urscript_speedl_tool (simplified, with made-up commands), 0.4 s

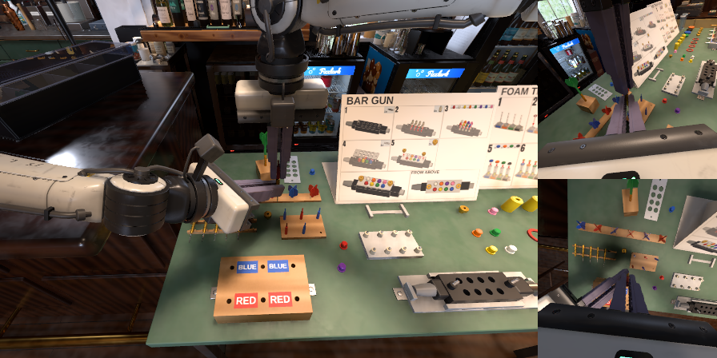R 18 285 320, 0 100 1, 100 0 4, 6. L 13 329 315, 65 50 57, 66 0 -75, 7. Base. Camera 1350, 0 69 72, 100 0 0

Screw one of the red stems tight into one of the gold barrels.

right: speedl(in_tool([0.001, -0.001, -0.005, 0.01, -0.02, 0.36]), a=5)
right: rq_move(255)
left: speedl(in_tool([0.000, 0.000, 0.000, 0.00, 0.00, 0.00]), a=5)
left: rq_move(255)
set_base([0.000, 0.000, 0.000])
